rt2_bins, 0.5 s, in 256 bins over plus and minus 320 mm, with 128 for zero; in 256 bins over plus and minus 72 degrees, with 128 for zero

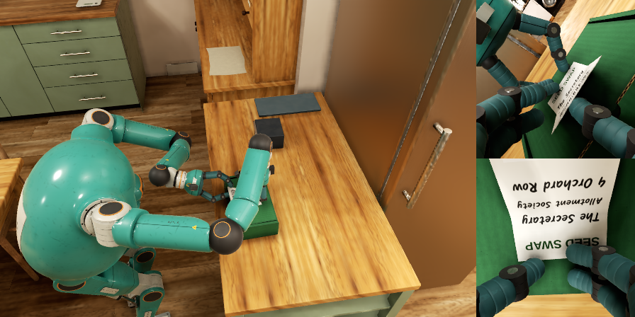R 555 -193 936, 1 0 -100, 19 98 0, 17, tips 0 -18 143, 12 16 144, -12 17 144. L 453 -150 966, 88 -41 -24, -42 -43 -80, 19, tips 0 20 147, 12 -16 146, -12 -17 146. Base. Camera 227 -905 1898, 24 67 -71, 93 -36 -3

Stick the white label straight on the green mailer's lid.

0 128 128 128 128 128 128 198 128 127 128 128 129 128 128 129 128 124 129 128 128 128 128 226 128 128 128 128 128 128 128 128 128 128 128 128
